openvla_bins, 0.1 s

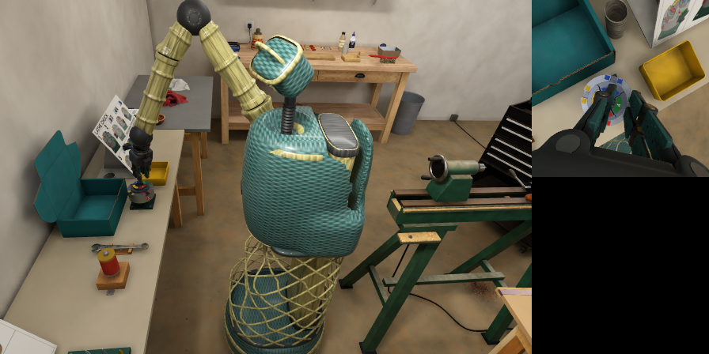R -551 -14 1452, -27 65 71, 63 -44 64, 24. Base. Camera 1054, 6 -79 -61

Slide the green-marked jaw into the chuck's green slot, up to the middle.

134 119 122 128 128 128 146 128 128 128
